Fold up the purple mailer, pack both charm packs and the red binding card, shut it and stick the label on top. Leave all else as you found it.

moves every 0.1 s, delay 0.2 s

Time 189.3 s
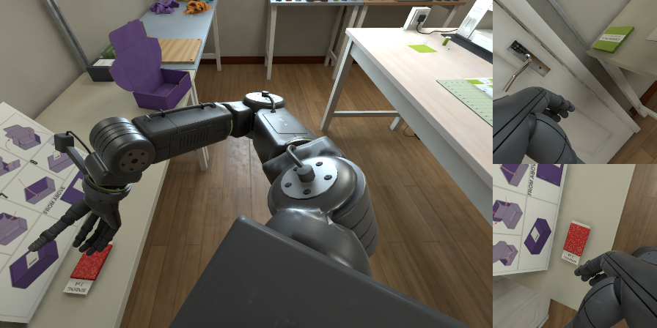C548 R421590286442526423491593537081t513490603i518588605m504589605r489590602l477586587e509576352 L380600189500600500599500485081t513510603i517412604m503411605r490411602l477413586e432550118 E438549

B509551422
B509547426
B508544432
B507539439
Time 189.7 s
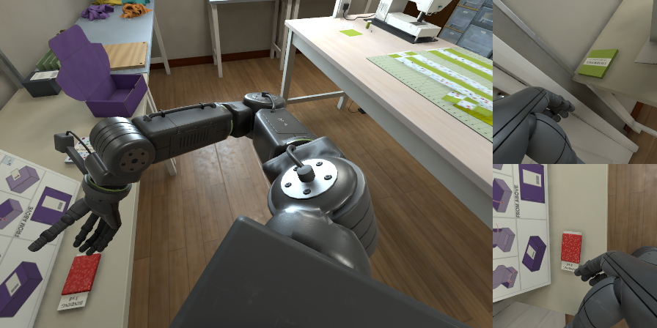C548 R421590286442526423491593537081t513490603i518588605m504589605r489590602l477586587e509576352 L380600189500600500599500485081t513510603i517412604m503411605r490411602l477413586e434550118 E438549

B505534447
B504529456
B503523465
B503517474
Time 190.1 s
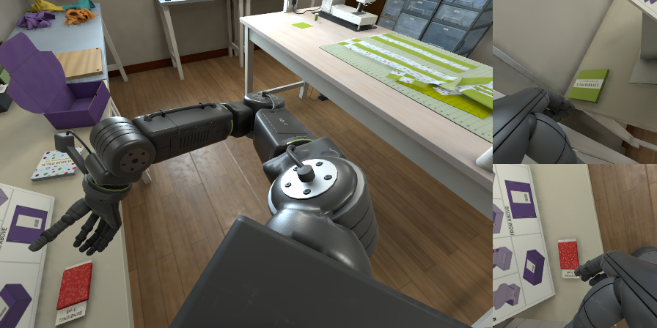C548 R422590286442526423492593537081t513490603i518588605m504589605r489590602l477586587e508576353 L381601189500600500599500485081t513510603i517412604m503411605r490411602l477413586e436550118 E438549

B501510484
hold
hold
hold
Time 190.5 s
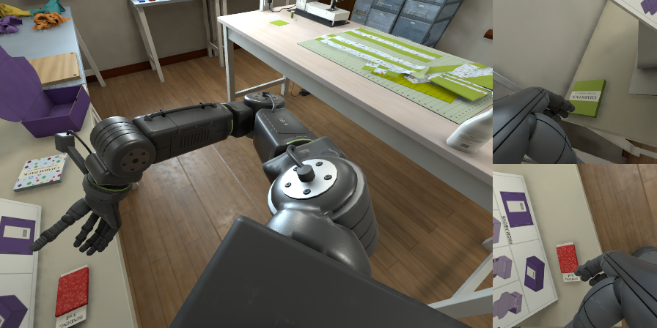C548 R422590286442526423492593537081t513490603i518588605m504589605r489590602l477586587e508576354 L381601189500600500599500485081t513510603i517412604m503411605r490411602l477413586e438550118 E438549

hold
hold
E503500
E517500
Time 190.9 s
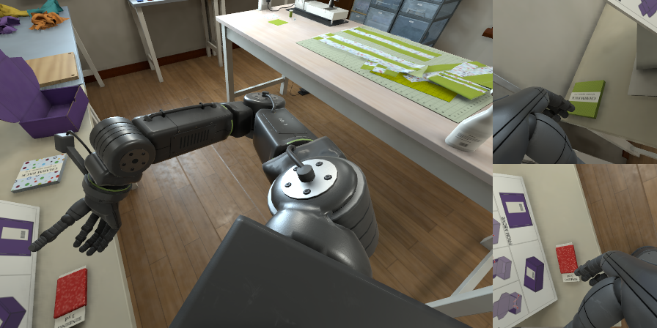C548 R421590285442525423491593537081t513490603i518588605m504589605r489590602l477586587e506576354 L380600189500600500599500485081t513510603i517412604m503411605r490411602l477413586e438550117 E438549

E541499
E572499
E603498
E630498
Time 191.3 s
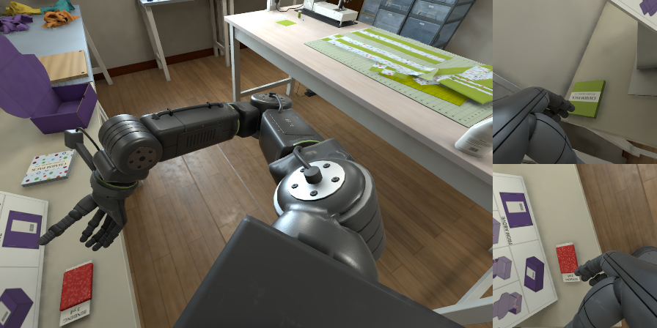C548 R427590292435525428495593538081t513490603i518588605m504589605r489590602l477586587e517576352 L377600199500600500597500477081t513510603i517412604m503411605r490411602l477413586e428550123 E443548

E651498
E665498
E671498
E668497
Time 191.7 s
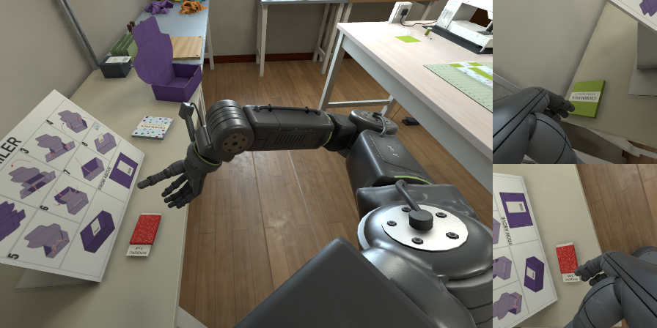C548 R467590319408526471515593535081t513490603i518588605m504589605r489590602l477586587e576576325 L377600265500600500572500430081t513510603i517412604m503411605r490411602l477413586e382550173 E474548

E657497
E639498
E614499
E583499
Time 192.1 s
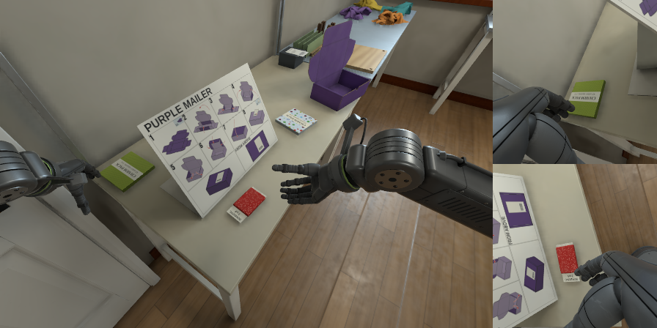C547 R529591318410526537534593518081t513490603i518588605m504589605r489590602l477586587e617577253 L425601333500600500511500401081t513510603i517412604m503411605r490411602l477413586e371550260 E514547

E550499
hold
hold
hold
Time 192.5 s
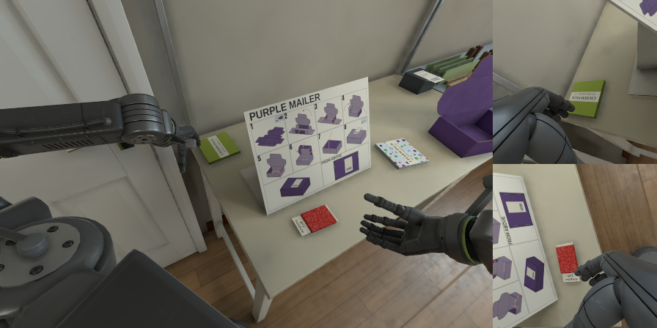C547 R557591302428526565538593505081t513490603i518588605m504589605r489590602l477586587e617577211 L464601352500600500476500403081t513510603i517412604m503411605r490411602l477413586e388550301 E534547

hold
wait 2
L500505514499499500500
L501512531
L507521552497497500500
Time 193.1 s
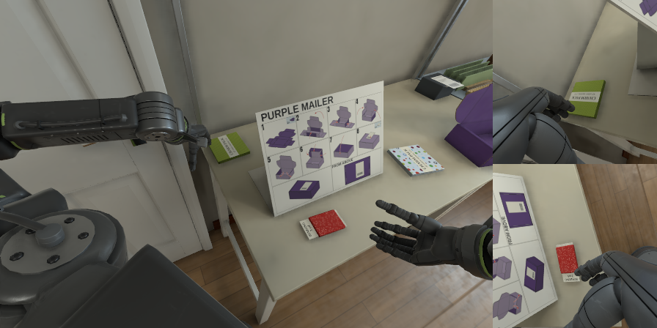C547 R558591301430526566538593504081t513490603i518588605m504589605r489590602l477586587e616577208 L467601352500600500474500403081t513510603i517412604m503411605r490411602l477413586e390550304 E535547

L513526564496496500500
L520529571495495500500
L523529573495494500500
L526529572496493501500
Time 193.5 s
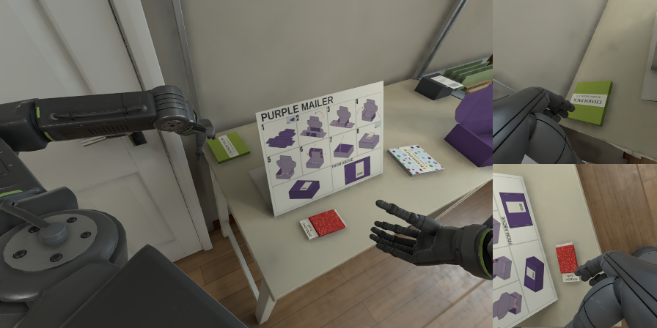C547 R558591301430526566538592504081t513490603i518588605m504589605r489590602l477586587e616577208 L470609373500600494478494403081t513510603i517412604m503411605r490411602l477413586e399556316 E535547

L528529571496492501500e561526543
L530529570497492502500e569523540
L531528568497492502500e576520535
L529524557498494502500
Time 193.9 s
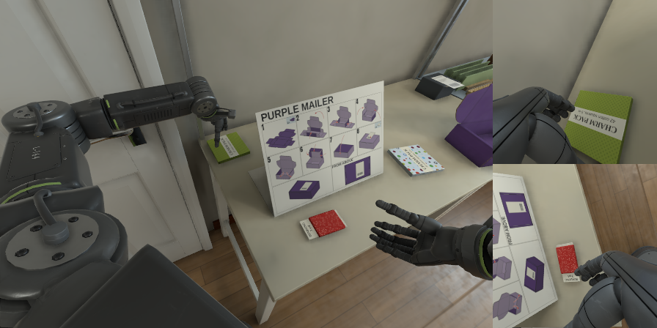C547 R558591300430526566538592504081t513490603i518588605m504589605r489590602l477586587e616577208 L479620398500599486487487402081t513510603i517412604m503411605r490411602l477413586e419566331 E535547

L524518543500495502500
L515510524501497501500
hold
hold
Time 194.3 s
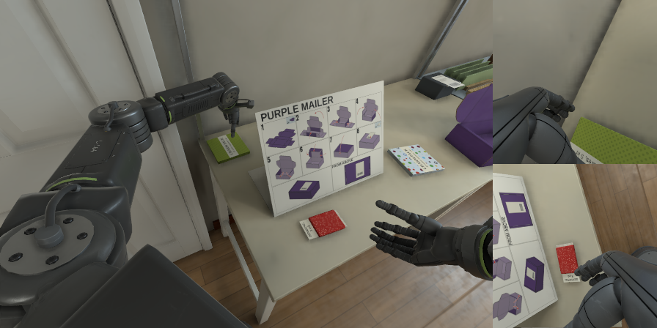C547 R558591300430526566538593504081t513490603i518588605m504589605r489590602l477586587e616577208 L487627413499599483493483402081t513510603i517412604m503411605r490411602l477413586e440570339 E535547

hold
hold
L500511500
L500522500
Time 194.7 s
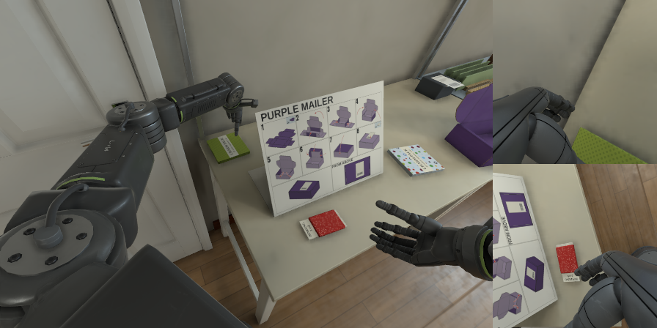C547 R558591300430526566538592504081t513490603i518588605m504589605r489590602l477586587e616577208 L488627415499599484494484401081t513510603i517412604m503411605r490411602l477413586e441570339 E535547

L499529500
L498527499
L497519497501500500500
L495511495
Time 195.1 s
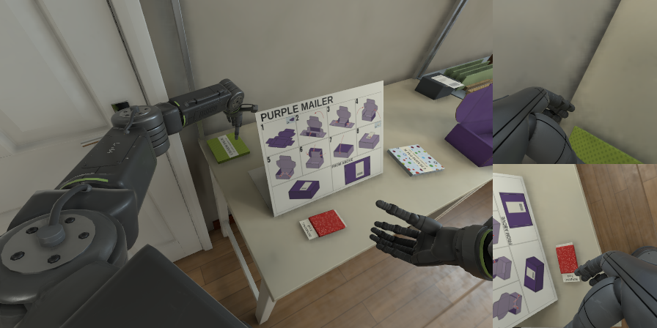C547 R558591300430526566538593504081t513490603i518588605m504589605r489590602l477586587e616577208 L488634416499599484494484401081t513510603i517412604m503411605r490411602l477413586e444574339 E535547

L494504492
L493501488
L493501482
L492501478m500501500
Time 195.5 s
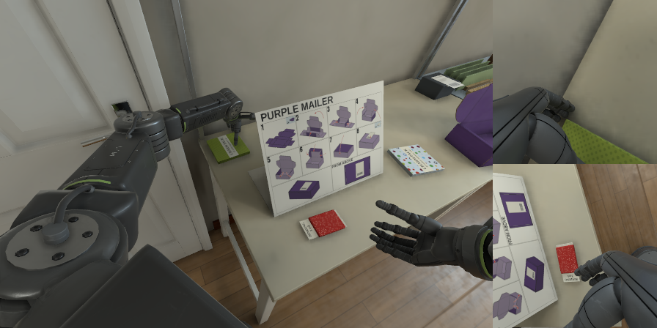C547 R558591300430525566538593504081t513490603i518588605m504589605r489590602l477586587e616577208 L487638414499599485494485401081t513510603i517412604m503410605r490411602l477413586e440575338 E535547

L490500472
L488500466e469493492
L487500463m500503501
L487500462m500503501
